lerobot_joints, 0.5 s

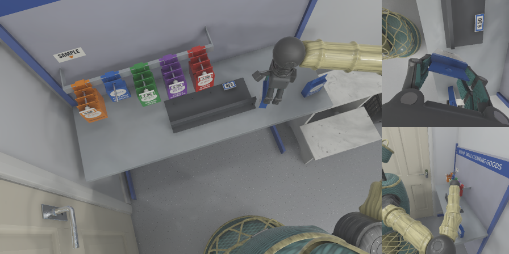R joints 111 63 83 124 104 94 3, 590 -269 157, 1 0 -100, 84 -54 0, 69. Torso joints 506. Camera 257 143 1115, 33 -10 -94, -43 -90 -5
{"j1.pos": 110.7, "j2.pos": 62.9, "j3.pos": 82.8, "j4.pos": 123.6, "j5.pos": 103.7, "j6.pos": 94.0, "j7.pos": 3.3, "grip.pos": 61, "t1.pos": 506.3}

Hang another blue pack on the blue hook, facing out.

{"j1.pos": 114.1, "j2.pos": 47.8, "j3.pos": 83.0, "j4.pos": 119.2, "j5.pos": 109.0, "j6.pos": 91.4, "j7.pos": 41.6, "grip.pos": 59, "t1.pos": 505.7}
